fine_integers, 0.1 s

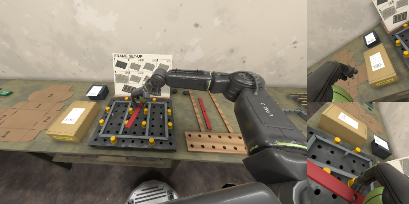R 509 -3 960, -3 2 -100, 49 87 0, 19, tips 15 29 124, 25 63 126, 6 63 126, -10 43 56, -22 42 51. L 303 432 1179, 0 0 -100, -100 0 0, 96, tips 15 12 123, 21 -106 124, 4 -106 125, -13 -107 122, -28 -104 102. Base. Head -10 45. Camera 103 -12 1392, 70 -13 -71, -18 -98 0
50850,-318,96020,-7925,-30041,-154,1945,1532,2854,12428,2455,6284,12598,602,6314,12574,-1009,4320,5583,-2185,4174,5079,30333,43198,117860,22225,-22201,-13,9600,1507,1199,12309,2111,-10566,12424,398,-10619,12530,-1255,-10690,12154,-2814,-10437,10222,0,0,0,-1761,7840

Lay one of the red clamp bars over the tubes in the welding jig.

51617,5232,96191,-6559,-30435,-241,428,1852,5283,11613,2211,4999,12116,583,5198,12070,-1033,4258,5603,-2132,4130,5067,30307,43178,117835,22217,-22203,-6,9600,1503,1195,12310,2112,-10563,12425,398,-10616,12531,-1257,-10692,12153,-2817,-10435,10224,0,15,0,-1751,7843
